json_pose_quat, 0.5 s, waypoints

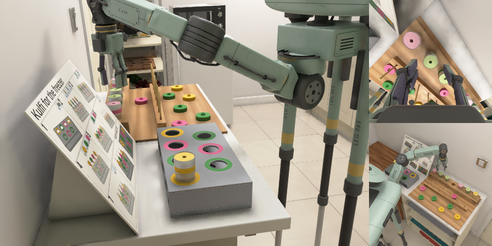R 676 -351 1023, 0 0 -100, 48 -88 0, 60. Base. Camera 998 686 1296, -45 -81 -37, -86 50 -4
{"arm": {"position": [0.676, -0.351, 1.023], "rotation": [0.001, -0.969, -0.247, 0.001], "gripper": 0.060}, "base": [0.000, 0.000, 0.000]}

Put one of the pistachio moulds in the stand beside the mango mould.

{"arm": {"position": [0.675, -0.350, 0.970], "rotation": [0.000, -0.969, -0.246, 0.000]}}
